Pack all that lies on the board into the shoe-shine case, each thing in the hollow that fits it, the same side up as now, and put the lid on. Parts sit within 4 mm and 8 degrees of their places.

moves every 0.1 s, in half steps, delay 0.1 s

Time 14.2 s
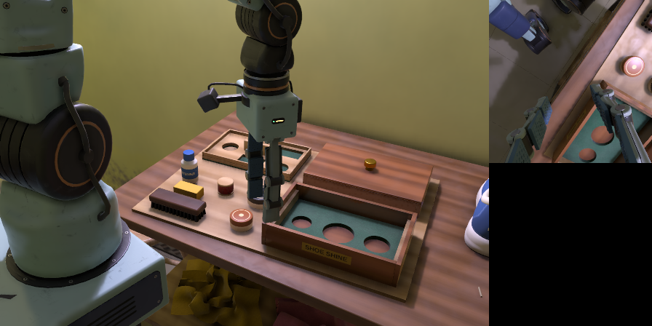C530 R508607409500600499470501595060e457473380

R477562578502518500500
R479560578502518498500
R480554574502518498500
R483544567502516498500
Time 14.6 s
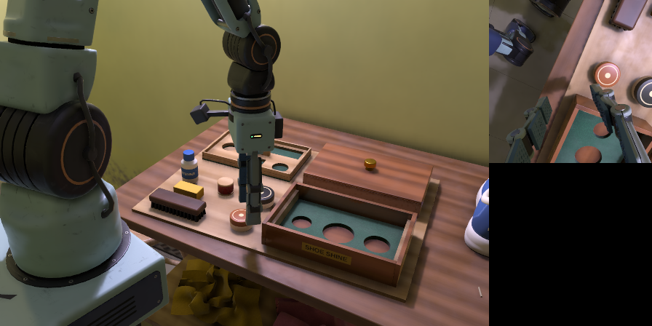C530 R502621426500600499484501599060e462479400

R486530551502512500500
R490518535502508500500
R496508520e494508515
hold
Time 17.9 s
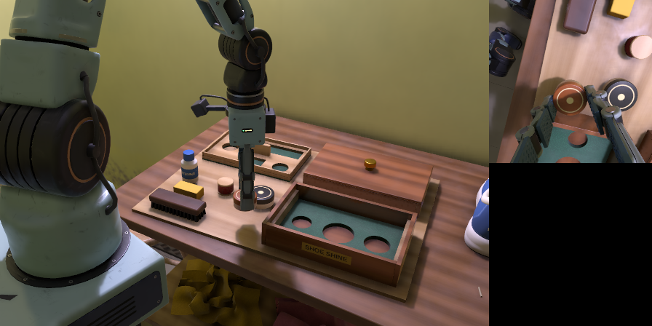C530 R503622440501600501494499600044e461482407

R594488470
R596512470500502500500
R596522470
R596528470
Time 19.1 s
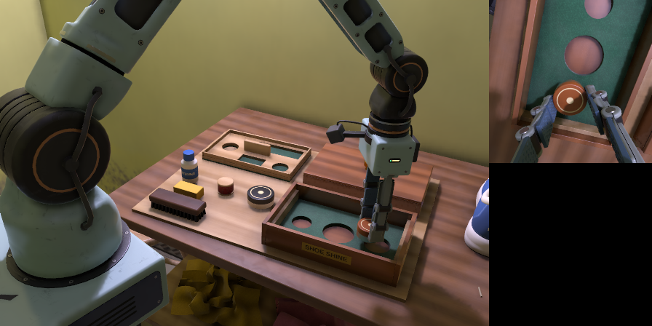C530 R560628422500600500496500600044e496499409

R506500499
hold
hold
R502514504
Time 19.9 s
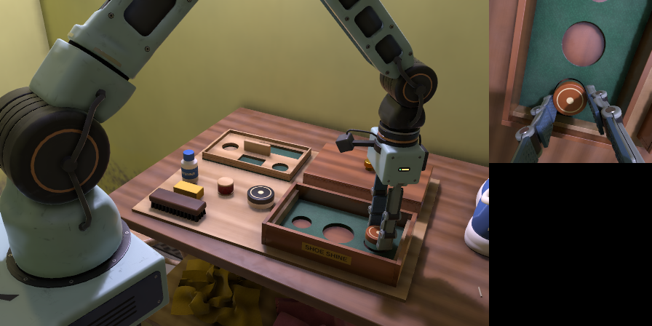C530 R563633422500600500495500600044e500503410

R500508500
R500504500
hold
hold
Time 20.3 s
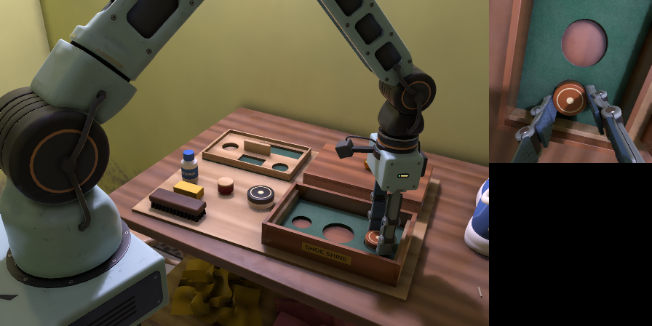C530 R563635422500600500495500600044e500504411

hold
R500500500500500500510
R500500500500500500509
hold
hold
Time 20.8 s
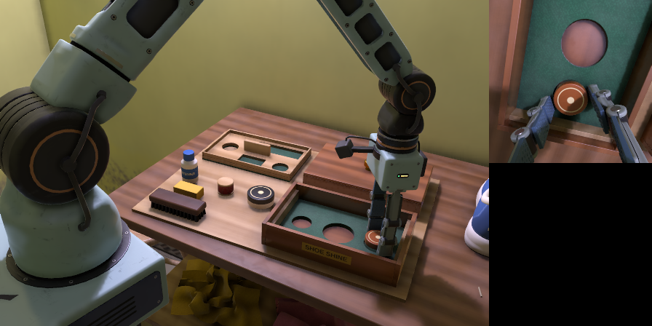C530 R563635422500600500495500600053e500504411

hold
hold
R500488500
R498472502e483488504
R491456507e474478503
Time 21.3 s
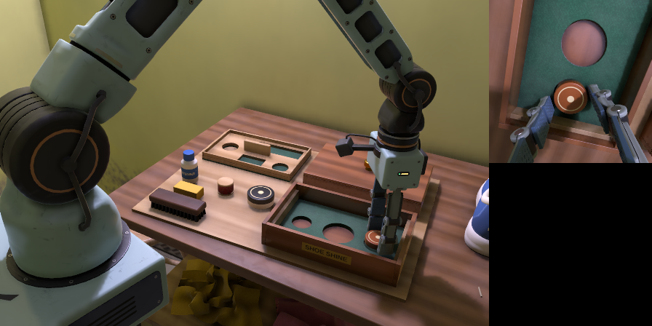C530 R563633422500600500495500600053e500504410

R480448514
R459452530
R436462547500500500519
R425474556
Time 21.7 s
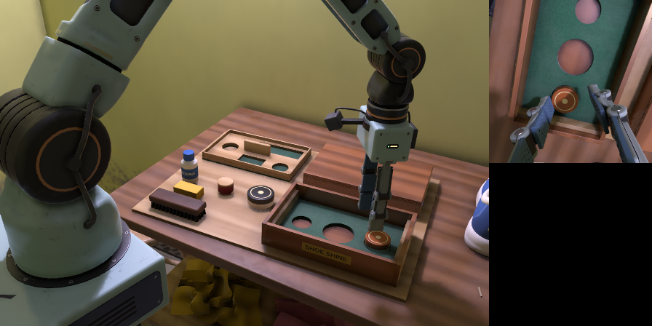C530 R556623427500600500495500600053e492497410

R423482558
R421490558
R421494558
R421498560
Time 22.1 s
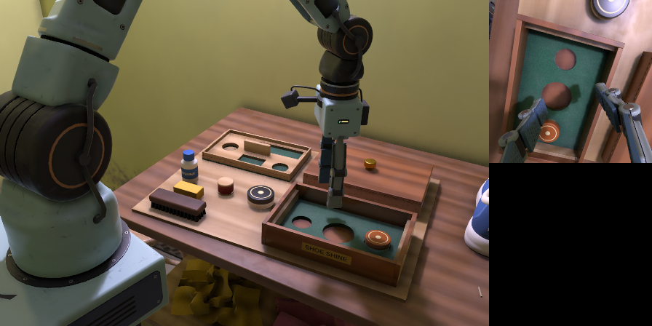C530 R539619440501600500495500600072e480491413

R421504560
R421512558
R423518556
R432526549
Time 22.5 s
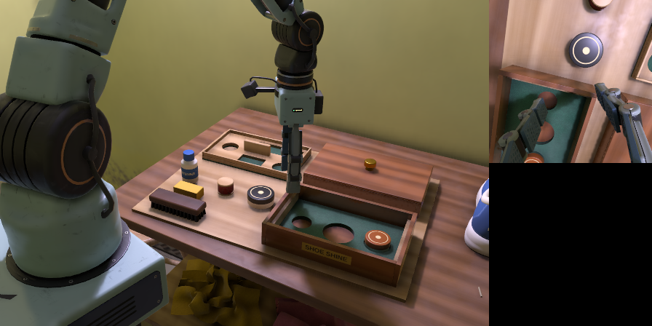C530 R521621453501600500495500600072e470490417

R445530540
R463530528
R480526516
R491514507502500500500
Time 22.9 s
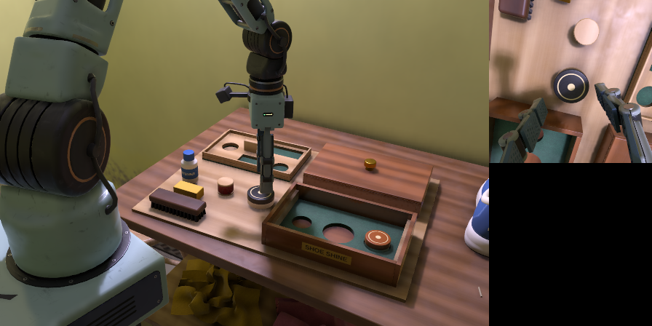C530 R510627461500600500495500600072e465492422

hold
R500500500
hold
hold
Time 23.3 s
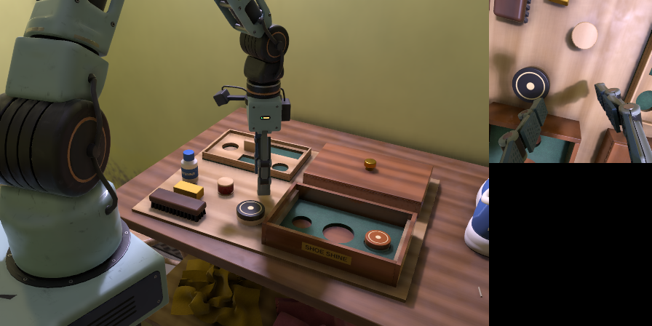C530 R510628461500600501495499600072e465493423

R494500485500506500500
R487500468500512500500
R483500456500518500500
R479500449500520500500
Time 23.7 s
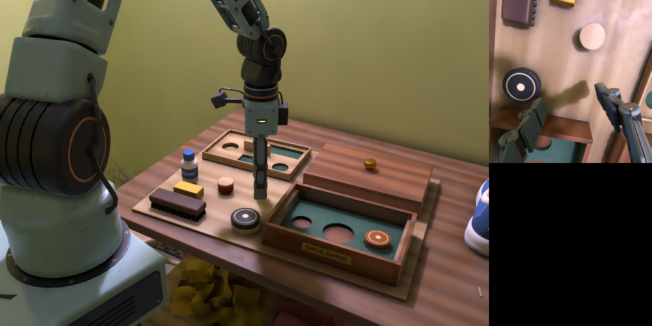C530 R508629457500600501502499600072e464492421

R483500456500516500500
R487500470500510500500
R494500485500506500500
R498500496
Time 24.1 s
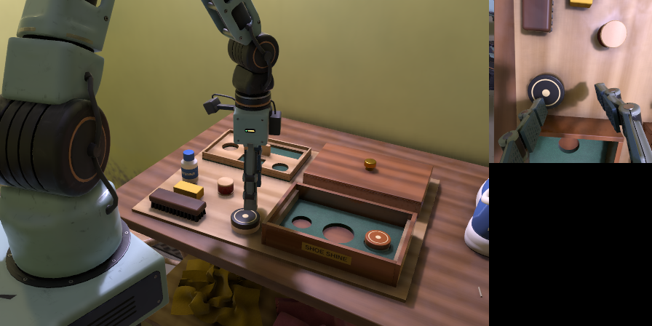C530 R504629448500600501512499599072e463488417

hold
hold
R492500483
R486500464
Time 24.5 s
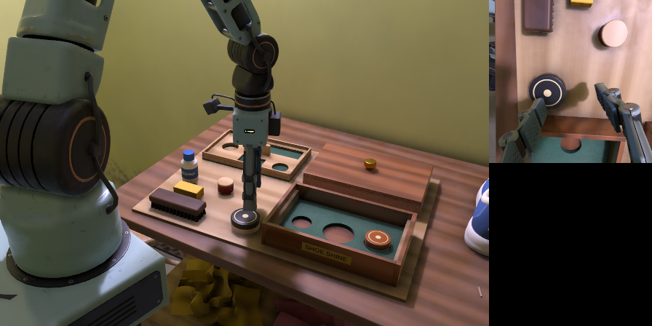C530 R504629448500600501513499599072e463488417

R486500460
R488500466
R494500481
R499500494
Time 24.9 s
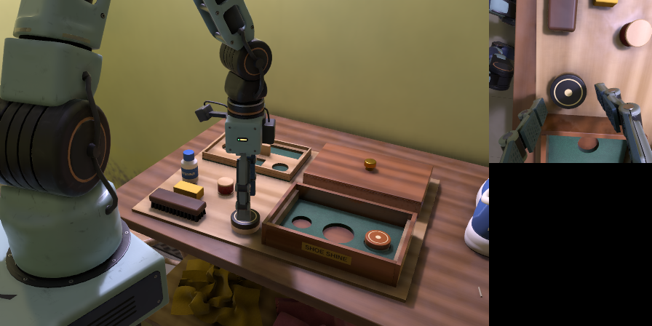C530 R501629440501600501513498599072e462485413

hold
hold
R500516500498500502500
R500534500
R502536500
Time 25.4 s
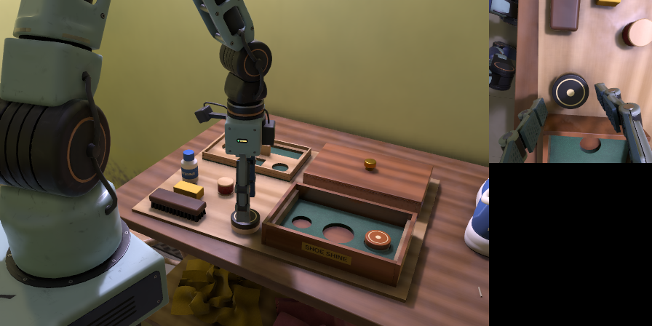C530 R501630440500600501513499599072e463486413

R500526500
R500518500
R500512500
R500506500
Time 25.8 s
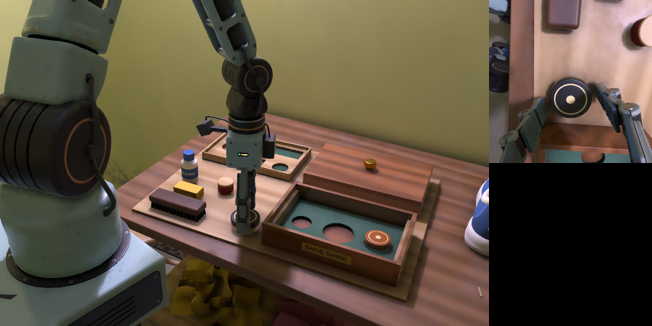C530 R502636440500600500513500599072e467489417

hold
hold
R500500500500500500460
R500500500500500500460
R500500500500500500460
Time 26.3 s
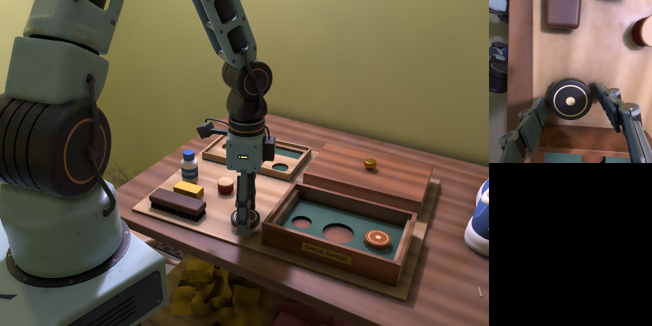C530 R502637440500600500513500599070e467490418

R500500500500500500460
R500500500500500500490
R500500500500500500490
R500500500500500500490
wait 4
R500488500
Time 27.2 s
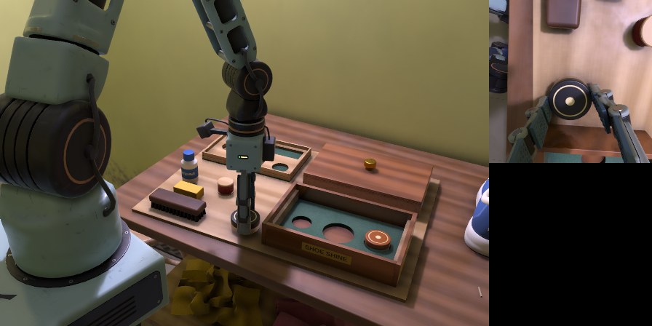C530 R502637440500600500513500599056e467490418

R500472500
R502454498
R508440499
R523428496
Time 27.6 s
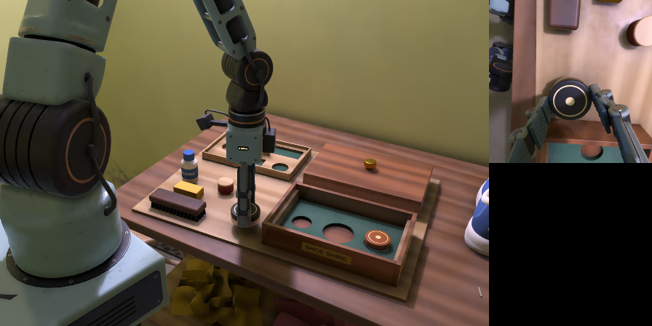C530 R502631440500600501513499599056e464486414

R541426492
R566448487
R583478481
R591506480e544522523
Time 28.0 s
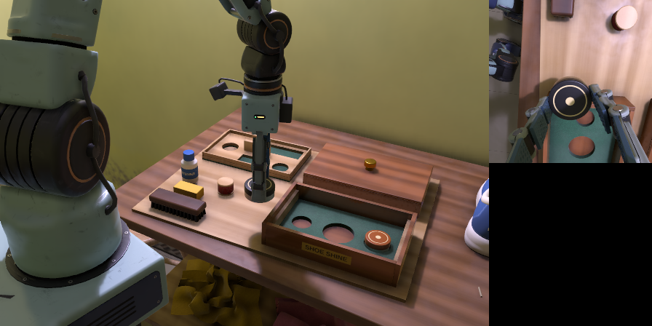C530 R511617438500600501513499599056e462481406

R589524480500500498500
R587536481
R583542481
R572542484
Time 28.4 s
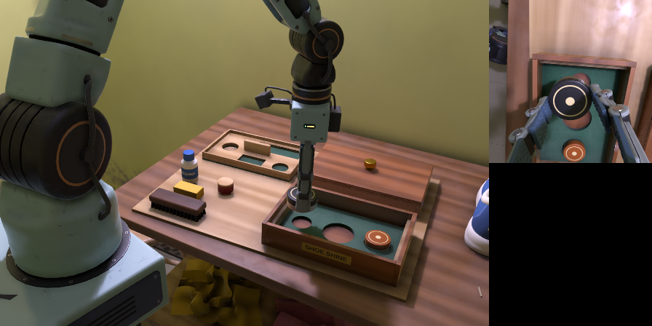C530 R530621433500600500513500599056e474488411

R558538488
R543530491
R531520493
R517510496
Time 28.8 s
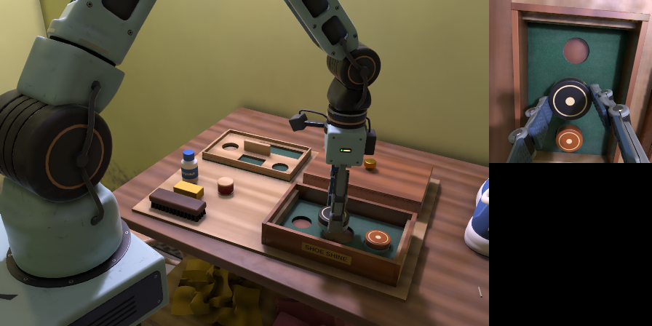C530 R544629430500600500513500599056e486496415

hold
hold
hold
hold
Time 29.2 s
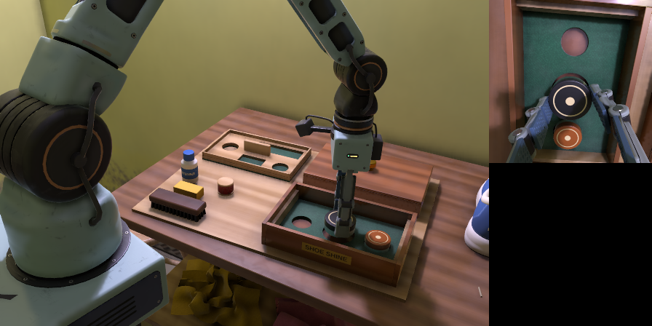C530 R546631430500600501513499599056e487497415

hold
R500512500
R500522500
R502520502
R500514502
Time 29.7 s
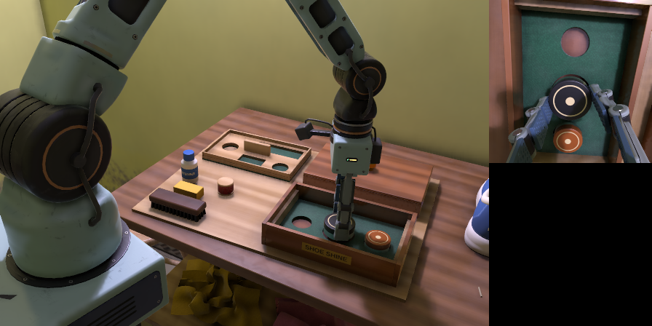C530 R546633430500600500513500599056e488498416

R500510500
R500506500
R500502500
hold
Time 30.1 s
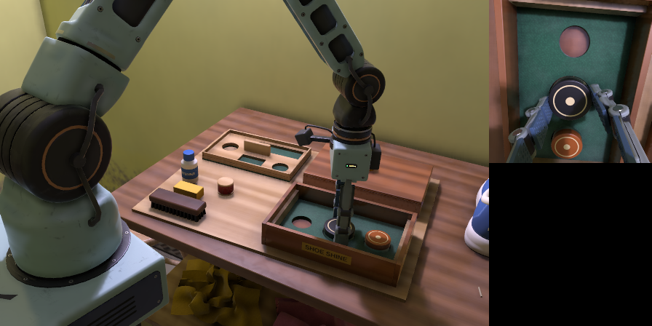C530 R546636430500600501513499599056e490499416

hold
R500502500500500500510
R500502500500500500509
hold
hold
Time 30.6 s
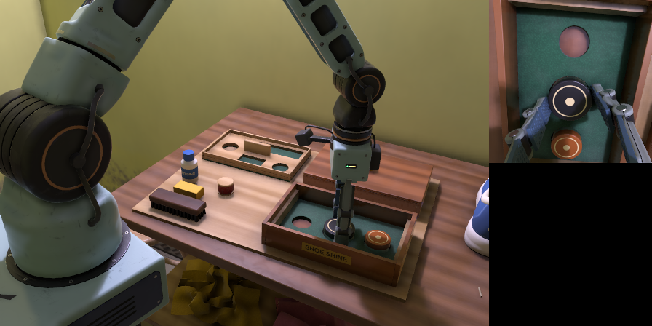C530 R546636430500600500513499599065e490500416

hold
hold
R500486500
R498472500
R491454505
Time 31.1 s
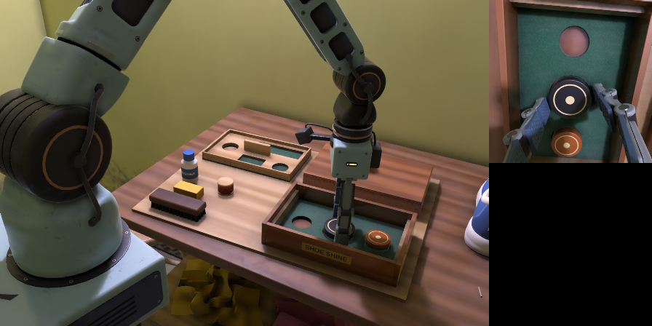C530 R546634430500600501513499599065e489499416

R480444514
R456446531
R435458545500500500486
R422468554
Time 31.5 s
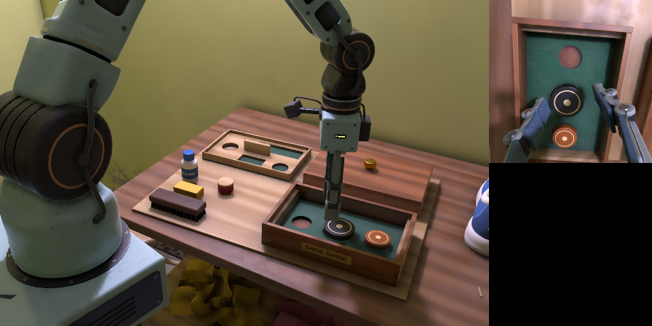C530 R539623435501600501513499599065e481492414

R419476556
R417484557
R417490557
R417492557
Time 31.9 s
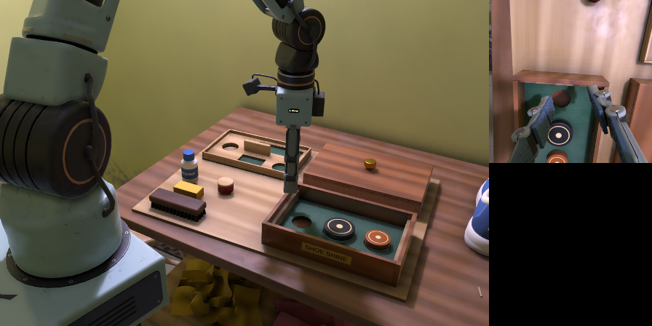C530 R521618447501600501513499599051e468487414

R417494557
R417494557
R415496557
R417498557e454504513
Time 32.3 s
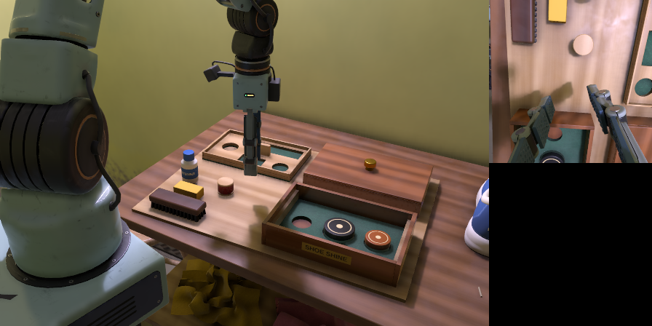C530 R502616460501600500513500599051e457486415

R417498557e456506515
R415498559e460506516
R419498556e462508514
R426500552
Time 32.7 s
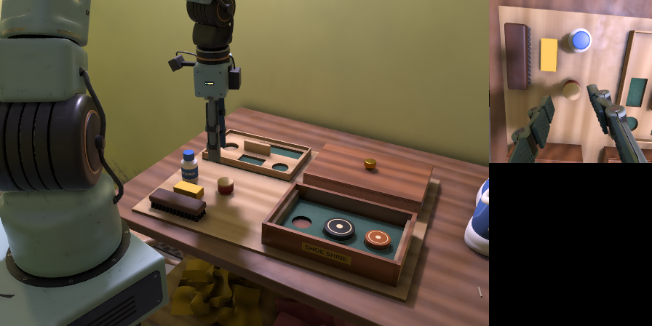C530 R484616473500600500513500599051e448487418

R437502543
R452500533
R467500523
R483500512
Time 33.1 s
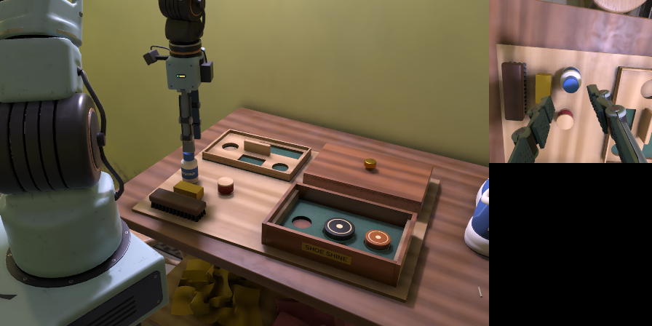C530 R471616482500600500513500599051e441489421

hold
hold
hold
R500520498
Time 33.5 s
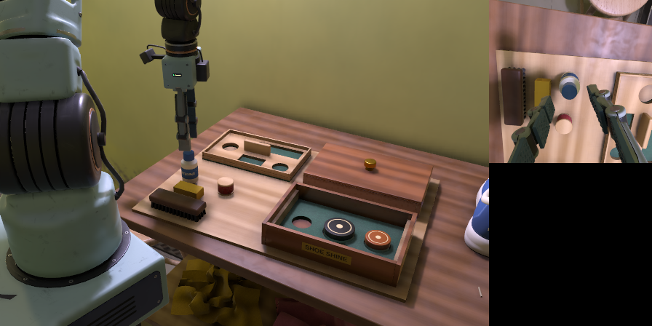C530 R469616482500600500513500599051e440489422

R498540498
R498548500
R500546500
R502538498502500500500
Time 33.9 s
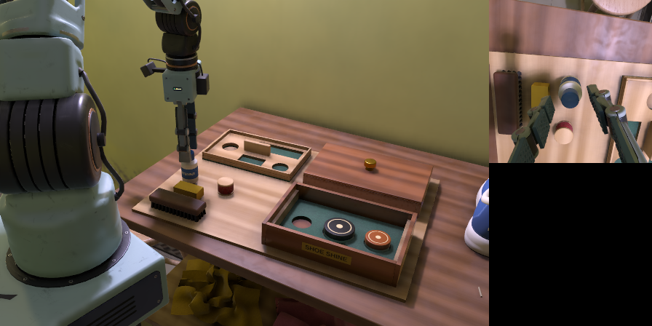C530 R469624482500600500513500599051e440492425

R500530500
R500522500
R500514500
R500506500
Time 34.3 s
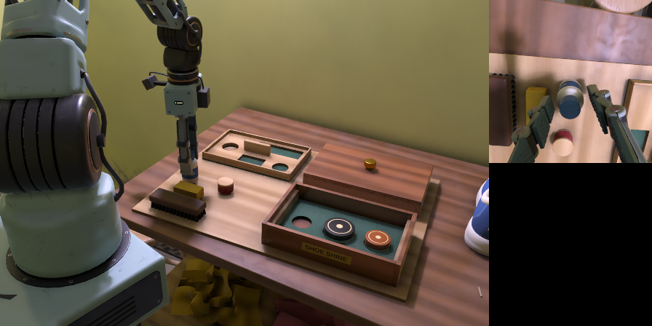C530 R469630482500600501513499599051e441495429

hold
hold
R500500500500500500460
R500500500500500500460
R500500500500500500460
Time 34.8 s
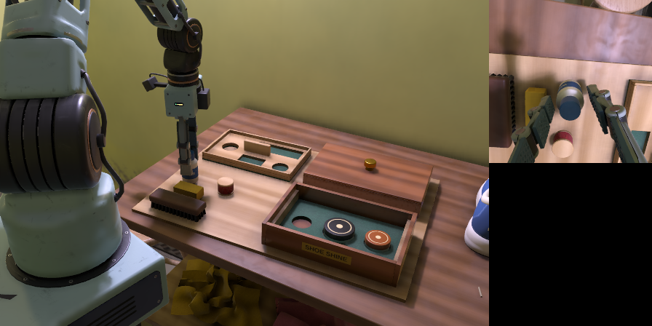C530 R469631482500600501513499599050e442496429

R500500500500500500460
hold
hold
hold
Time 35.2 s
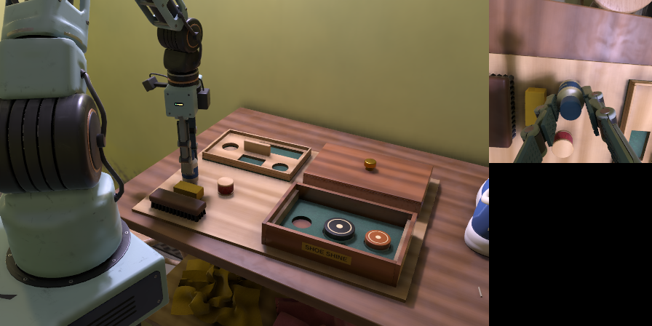C530 R469631482500600501513499599035e442496429

hold
R500488498
R504474496
R520460486500502500500
R537456474
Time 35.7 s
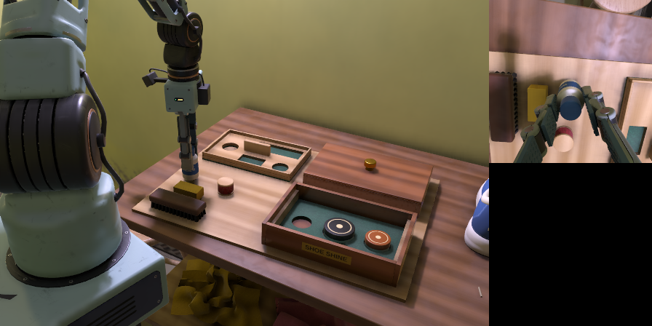C530 R470627482500600501513499599035e442494428

R555454460500504502500
R566454451498506500500
R574458446498508500500
R575464444498506500500
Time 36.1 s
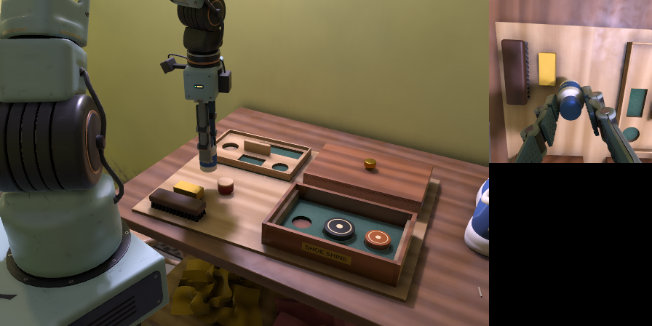C530 R483617472500600501516499599035e446488419

R577470444498506500500
R577476444498506500500
R579480442500506500500
R579484440500508500500
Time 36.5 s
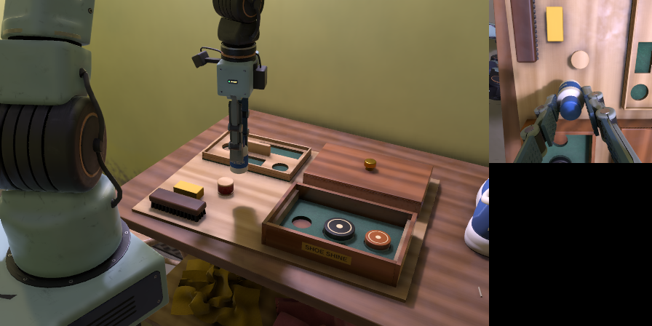C530 R500611460500600501521499598035e453483412

R579492442498508500500e527500493
R579504442498506498500e530506503
R579518444498506498500e539512508
R572532448500506500500e545518515
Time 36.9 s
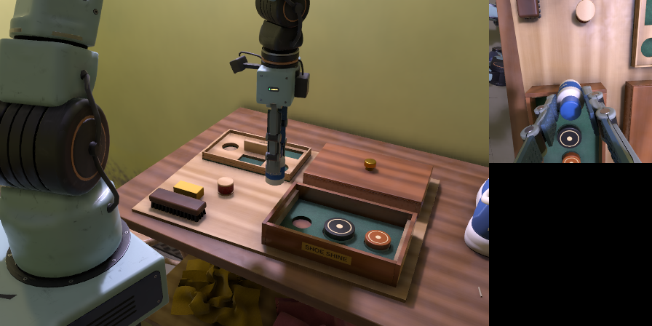C530 R518610446500600500526500596035e460483410

R555548460500504498500e544524521
R535556474500504498500
R518550486
R507536495
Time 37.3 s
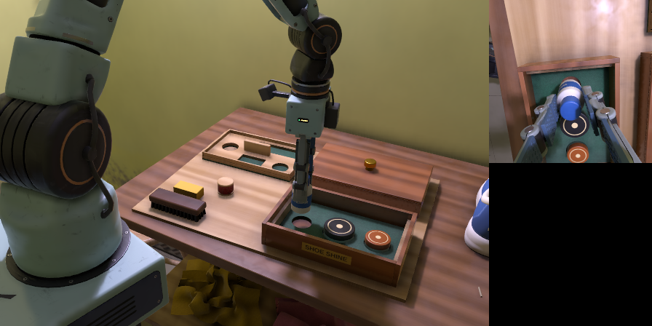C530 R529621438500600500530500595035e470488414

R500520498
hold
hold
hold
hold
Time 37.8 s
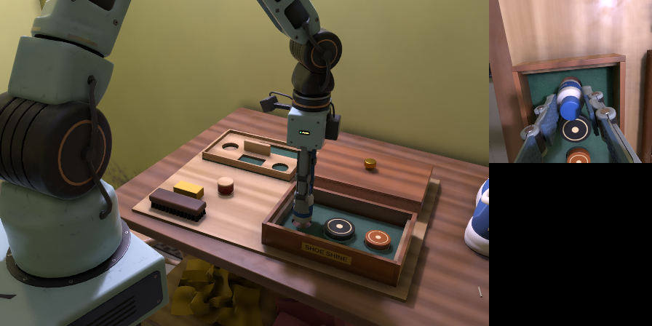C530 R529625438500600501530499596035e473490416

R500510500
R500520502
R502520502500500498500
R502514500
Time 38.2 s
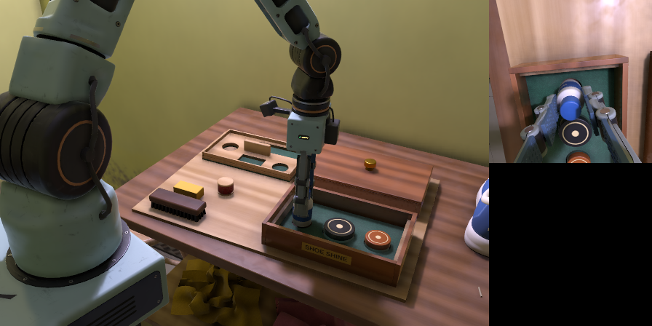C530 R529627438500600501530499596035e474492417

R498510500
R500506500
hold
R500500500
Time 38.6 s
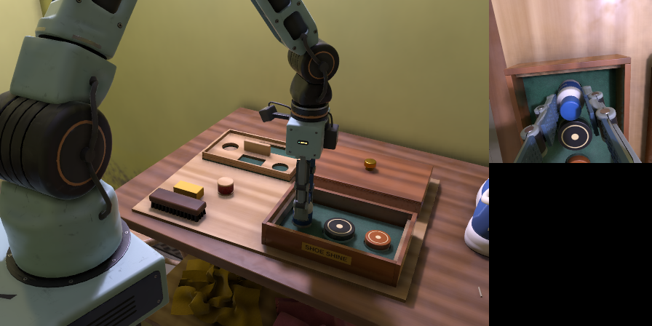C530 R529629438501600501530499596035e475493418

hold
hold
R500500500500500500510
R500500500500500500508
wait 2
